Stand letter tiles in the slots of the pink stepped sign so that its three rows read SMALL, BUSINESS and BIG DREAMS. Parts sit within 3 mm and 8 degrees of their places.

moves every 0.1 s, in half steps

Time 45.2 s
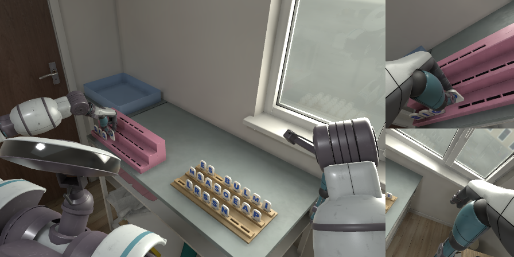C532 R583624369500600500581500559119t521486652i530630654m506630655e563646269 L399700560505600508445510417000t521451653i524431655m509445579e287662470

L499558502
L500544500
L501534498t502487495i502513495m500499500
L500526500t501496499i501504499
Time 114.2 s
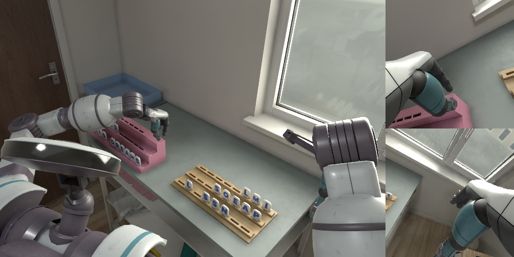C532 R583623370500600500581500559119t521486652i530630654m506630655e563646270 L469686531506599510447511416007t521461653i524422655m509445593e336663501

L614510423e609496530
L613518421e613500525
L614516423e620498520
L614518423e623502514
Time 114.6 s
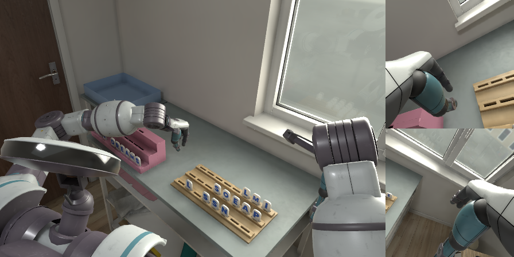C532 R583623369500600500581500559119t521486652i530630654m506630655e563646270 L492689515506599510447511416007t521461653i524422655m509445593e360663506

L614516423e623498508
L612518422e626498501
L612518424500500500500e630500493
L614520423e626502487
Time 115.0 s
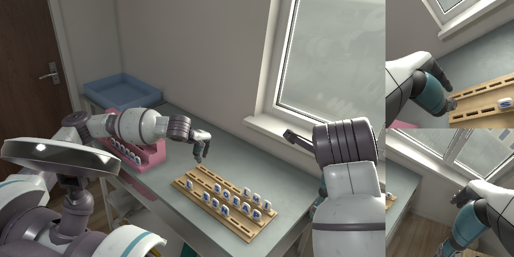C532 R583624369500600500581500559119t521486652i530630654m506630655e563646270 L512692501505599510447511416007t521461653i524422655m509445593e386662506

L613518425e627502479
L614518423e626502472
L612522422500500500500e626504466
L612522422e623504458
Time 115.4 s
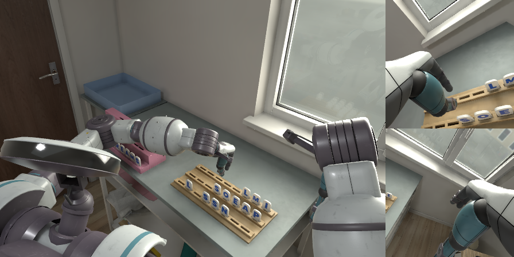C532 R583624369500600500581500559119t521486652i530630654m506630655e563646269 L538697483505599509447510416007t521461653i524422655m509445593e412663501

L612520424e619504452
L612520422499500497500e613492447
L612526422e606452442
L607524429e600434437
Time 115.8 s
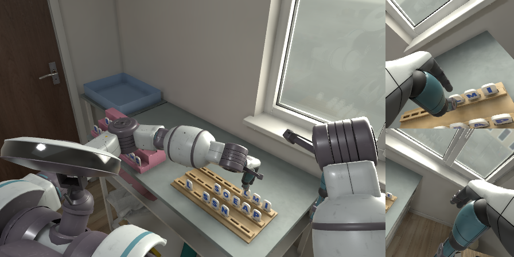C532 R583624370500600500581500559119t521486652i530630654m506630655e563646270 L561702468505600509447510416007t521461653i524422655m509445593e436659489

L595524437e588462438
L574522450e571496448
L552516466e546506464
L530508482
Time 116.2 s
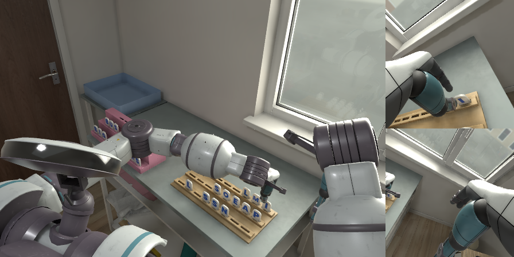C532 R583624369500600500581500559119t521486652i530630654m506630655e563646270 L575706458505599509447510416007t521461653i524422655m509445593e451655478

hold
hold
L499500502
hold
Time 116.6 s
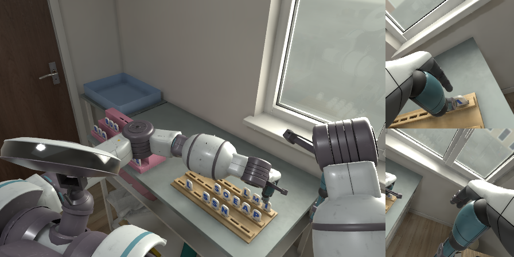C532 R583623369500600500581500559119t521486652i530630654m506630655e563646270 L576706458506599509447511416007t521461653i524422655m509445593e452655477

L502512501
L501532503
L500544504t500498500i500504500
L498544504t500496500i500505500
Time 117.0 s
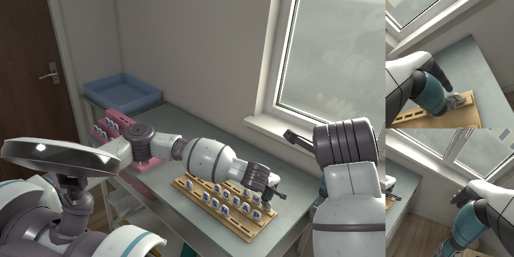C532 R583624369500600500581500559119t521486652i530630654m506630655e563646270 L576712458506599509447510416005t521460653i524424655m509445593e452659477

L500530500i500506500
Lt500496500i501506500
L501502498t500497500i501506500
Lt500497500i501506500
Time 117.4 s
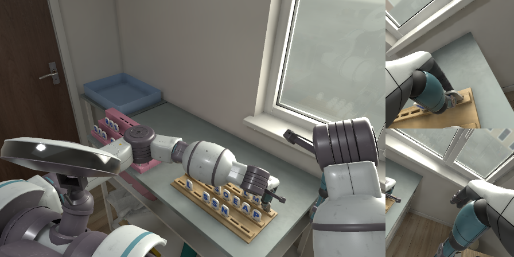C532 R583624369500600500581500559119t521486652i530630654m506630655e563646270 L576715458506599509447511416000t521456653i525431655m509445593e453661477

Lt500496500i501505500
Lt500498500i500504499
L500492500t501492497i502510496m500500498e497488501
L499476502t502486495i503516494m500501496
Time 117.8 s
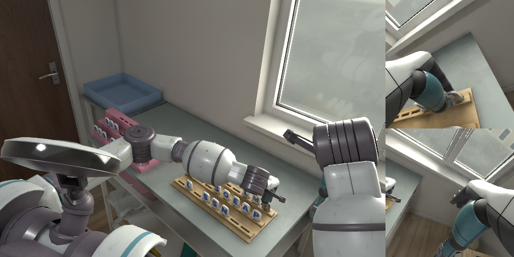C532 R583624369500600500581500559119t521486652i530630654m506630655e563646270 L576714458506599509447511416000t521455653i525433655m509445592e452660477

L499448502t502483494i503517493
L497422501t502483494i503517493m500500496
L489412506i502517493m500500496e489450504
L475416517m500500496e477450514
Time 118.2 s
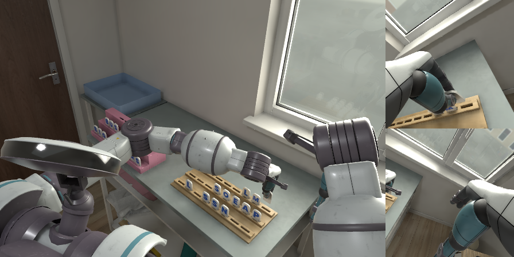C532 R583624369500600500581500559119t521486652i530630654m506630655e563646270 L575699459506599509447511416000t521454652i526434655m509446586e452653478

L447434536m500500496e450462535
L417456555499500502500e417466555
L394474572m500500496e395468565
L386478577e384476565
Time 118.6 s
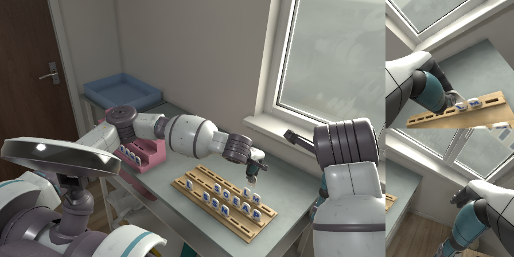C532 R583624370500600500581500559119t521486652i530630654m506630655e563646269 L558690470506599509446511416000t521454652i525434655m509446582e437645487

L383482578m500499497e380488561
Re501500503 L384482576e376496553
L384484576e376502549
L386484577m500499499e373498541
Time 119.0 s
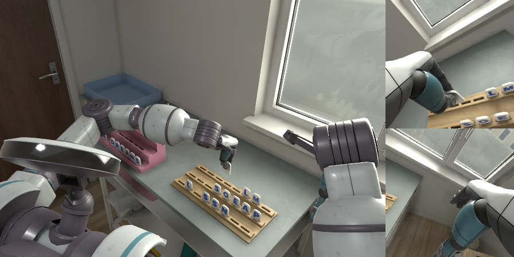C532 R583624369500600500581500559119t521486652i530630654m506630655e563647269 L534686486506599509446511416000t521454652i525434655m509445580e412644499

L385480579e372500534
L384482576e371502526
L384486576e372502518
L386482577e371502511
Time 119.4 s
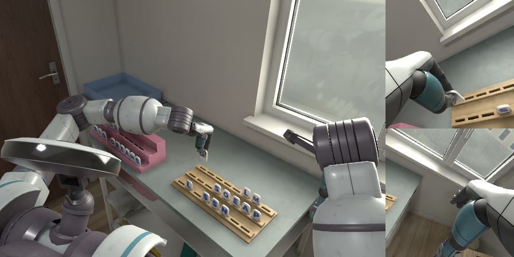C532 R583623369500600500581500559119t521486652i530630654m506630655e563647270 L511682502506599509446511416000t521454652i525434655m509444579e386644505

L385484574e371508505
L385488574e372512499
L386486577e375510491
L386488577e376510485
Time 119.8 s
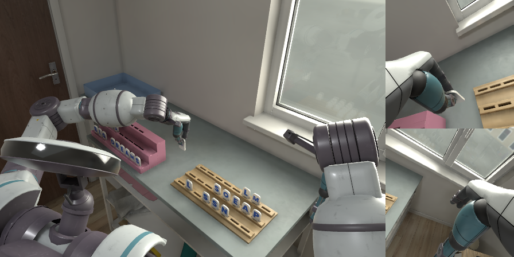C532 R583624369500600500581500559119t521486652i530630654m506630655e563646269 L487680517505599509446510416000t521454652i525434655m509444579e360646505

L386486577e382510479
L386488577500498500500e387514475
L387490575e391516470
L384496576e395514465
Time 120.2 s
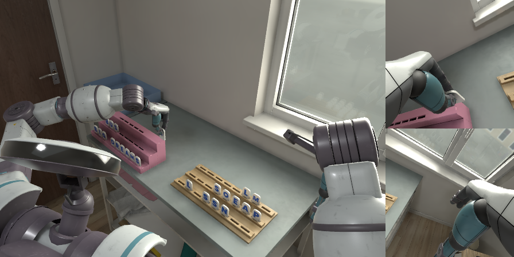C532 R583624369500600500581500559119t521486652i530630654m506630655e563647270 L464677533506599509447510416000t521454652i525434655m509444579e336649500

L384500576e403514462
L384504576e408516460
L386504577e417516460
L387508575e422520459
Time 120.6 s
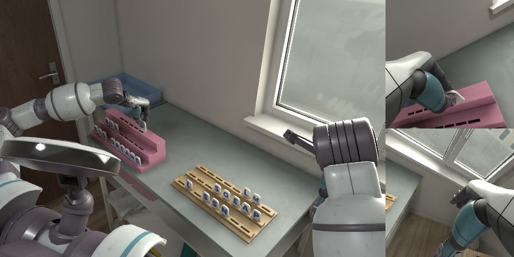C532 R583624369500600500581500559119t521486652i530630654m506630655e563646269 L440678548505599509447510416000t521454652i525434655m509444579e317652492

Re501500503 L387510575e429518458
L387516575e433516458
L392518573
L402524564
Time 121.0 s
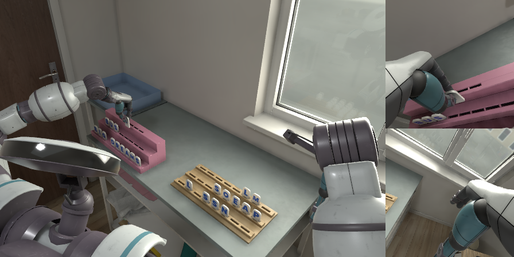C532 R582623369500600500581500559119t521486652i530630654m506630655e563646269 L418682563505600508447510416000t521454652i525434655m509444579e303656484

L423518551
L447512536
L470508519t504484495
L488504508
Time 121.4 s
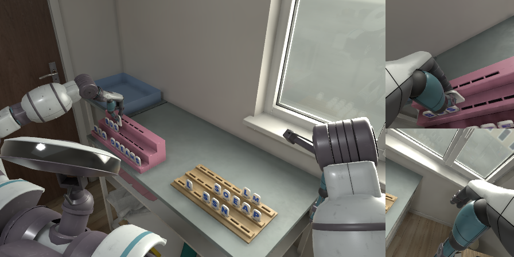C532 R583624369500600500581500559119t521486652i530630654m506630655e563646269 L408684570505600508447510416000t521454653i525434655m509444579e298658480

hold
hold
hold
hold
L501524503
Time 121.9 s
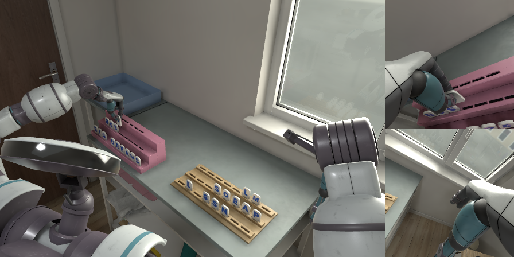C532 R583624369500600500581500559119t521486652i530630654m506630655e563646269 L408684570505600509447510416000t521454653i525434655m509444579e298658480

L505550504502502501500e500506500
L503564503
L501556503
L498546499
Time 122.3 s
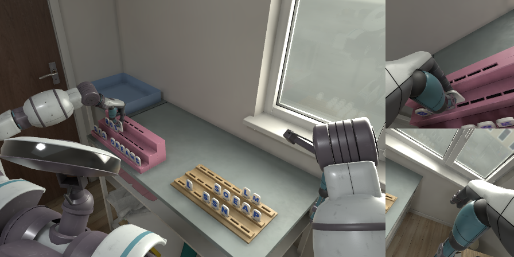C532 R583624370500600500581500559119t521486652i530630654m506630655e563646269 L408695571504599509446510416000t521454653i525434655m509444579e298661480

L500534500t502487496i502513495
L500528500t501496499i501504499
L500526500t500501500i500499500
L500516500
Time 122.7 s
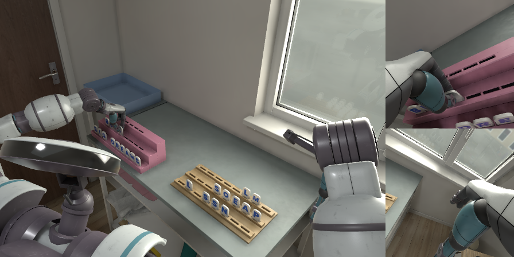C532 R583624369500600500581500559119t521486652i530630654m506630655e563646269 L408701570505599509446510416000t521455653i525432655m509444579e297663479

Lt500501500
Li500500499
Lt501503500i500497500
Lt501506500i499492500m500501504
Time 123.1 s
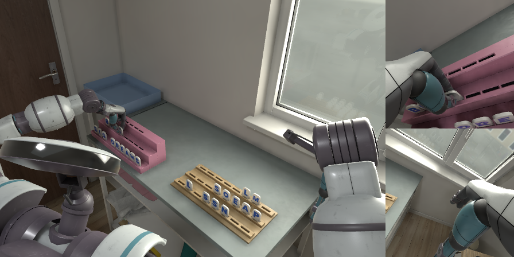C532 R583624369500600500581500559119t521486652i530630654m506630655e563646269 L408702570505599509446510416000t521457653i525431655m509444579e297663479

L500496500t501506500i499491500m500500505
L500478500t500503500i499495500m500501505
L503456499i499498500m500501508
L511440490t499500500i499498500
